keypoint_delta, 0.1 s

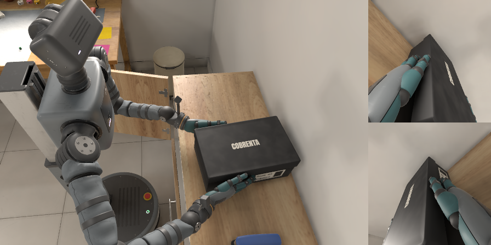R 146 813 430, 5 5 100, 98 16 -6, 31, tips 55 104 74, 27 144 93, 4 156 98, -18 146 96, -40 123 85. L 125 813 529, 45 4 -89, -88 -16 -45, 32, tips 56 -104 75, 27 -146 92, 4 -157 96, -18 -147 94, -40 -123 85. Camera 1714, 1 79 61, 100 -1 0

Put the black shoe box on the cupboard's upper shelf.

R500484508506498497476493502t500500500i500500502m499489511r500496505l500502498 L502482496497498499490497492t500500500i501501500m499505505r500505506l500500500
